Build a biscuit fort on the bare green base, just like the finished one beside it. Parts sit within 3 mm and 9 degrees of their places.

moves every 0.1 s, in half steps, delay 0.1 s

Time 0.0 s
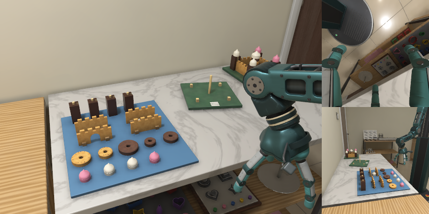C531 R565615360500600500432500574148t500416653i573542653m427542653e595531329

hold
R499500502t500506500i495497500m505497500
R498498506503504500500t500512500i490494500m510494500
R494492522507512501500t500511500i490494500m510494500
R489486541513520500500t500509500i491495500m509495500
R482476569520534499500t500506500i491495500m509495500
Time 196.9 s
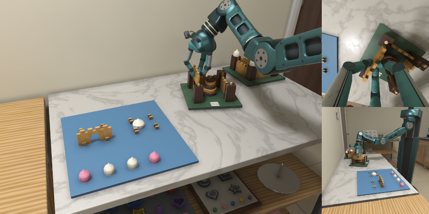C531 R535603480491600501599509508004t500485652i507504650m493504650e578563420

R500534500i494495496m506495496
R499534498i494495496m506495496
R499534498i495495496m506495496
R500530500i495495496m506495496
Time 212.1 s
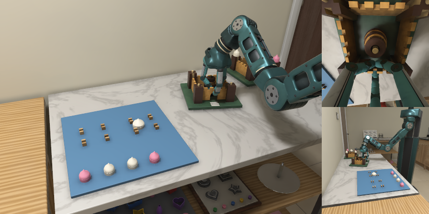C531 R550613468499600496591499460004t500492651i506504652m487508652e584582405

R500508500
hold
hold
Rt500505497i491495494m511494494
Rt500499499i497498497m506496497
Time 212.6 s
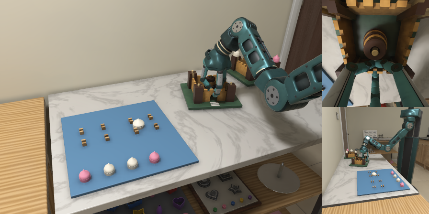C531 R550614468499600496591499460004t500492651i506504652m487508652e584582405

Rt500489501i508505500m497502499
Rt500483502i516509501m491505500
Rt500483502i517510501m490506500
Rt500491501i512507501m492505501
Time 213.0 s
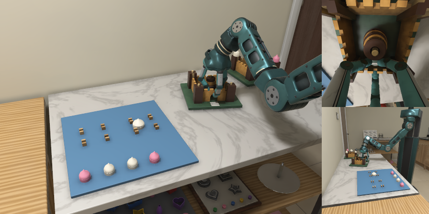C531 R550614468499600496591499460029t500476652i519511652m480511652e584582405

Ri505503501m496502501
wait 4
Ri499500500
hold
R500496500
R500488500
R500468500
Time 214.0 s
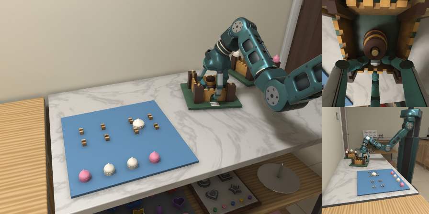C531 R550614468499600496591499460037t500473653i523513653m476514653e584582405

R499448498
R497436499
R495438498500498500500
R482454495500496500500
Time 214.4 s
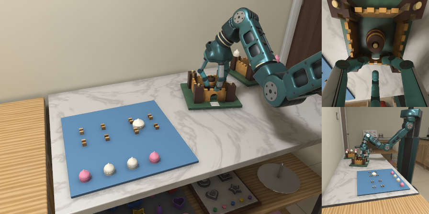C531 R550603468499600496591499460037t500473653i523513653m476514653e583578409

R464474490499492498500
R438488481499486498500
R417496471500480500500
R399500460500476500500
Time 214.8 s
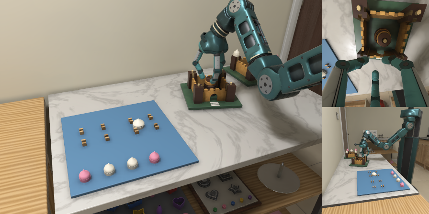C531 R541598465500600496594499467037t500473653i523513653m476514653e576576410

R389500453502474499500
R386500446503472501500
R388502438501472502500
R389500431501472502500
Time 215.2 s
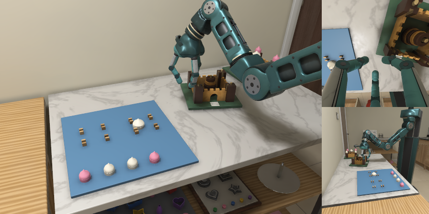C531 R521598457501600497598499482037t500473653i523513653m476514653e567574407

R392500427501472502500
R396500421501472502500
R400500415500472500500
R403498409501472502500
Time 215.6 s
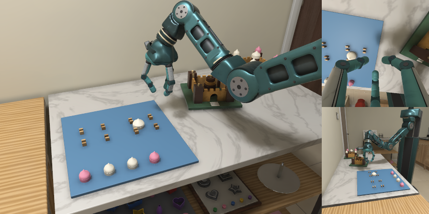C531 R497598440501600498600499505037t500473653i523513653m476514653e552571399

R408500404501472502500
R414502399501472502500
R417500396501472502500
R421500389501472502500
